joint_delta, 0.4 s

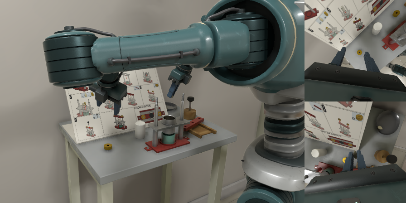R joints 80 50 -96 117 -123 72 65, 466 -180 137, 38 3 -93, 14 -99 2, 12. L joints 81 58 -95 114 -111 48 -15, 489 164 165, 41 -37 -83, -91 -27 -32, 56. Torso joints 497. Base. Camera -137 752 473, 57 -76 -32, -79 -61 3

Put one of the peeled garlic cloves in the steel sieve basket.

R503321525519496658740498
